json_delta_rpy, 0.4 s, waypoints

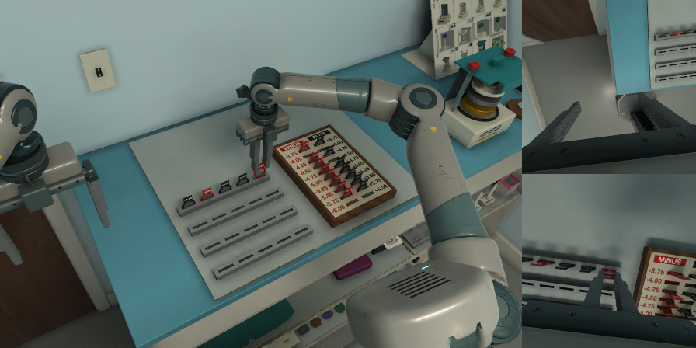R 677 -180 77, 0 0 -100, -1 -100 0, 23. L 502 319 327, 0 0 -100, 0 -100 0, 128. Base. Camera 21 271 917, 55 -38 -74, -52 -85 5

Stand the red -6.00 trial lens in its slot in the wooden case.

{"right": {"position": {"x": -101.3, "y": -80.8, "z": 52.2}, "grip": 0.00}, "left": {"position": {"x": -0.8, "y": -0.2, "z": 0.4}}, "base": {"forward": -0.1, "left": 0.0, "turn_left": 0.0}}
